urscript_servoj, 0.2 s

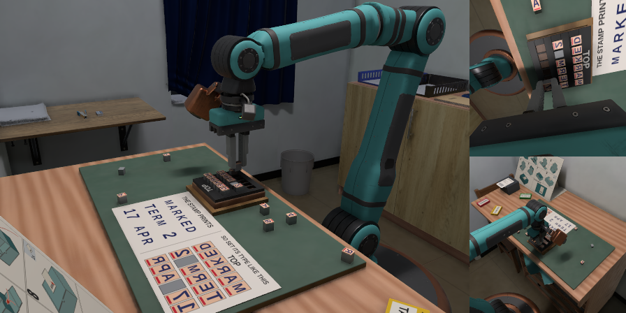R joints 21 -20 118 0 82 92, 422 -141 75, 0 0 -100, 91 -40 0, 15. Camera 1077 360 404, -74 -57 -36, -61 79 0
servoj([0.3729, -0.3509, 2.0663, 0.0027, 1.4271, 1.6131])
rq_move(219)

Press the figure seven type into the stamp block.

servoj([0.3748, -0.3507, 2.0670, 0.0033, 1.4254, 1.6102])
rq_move(254)
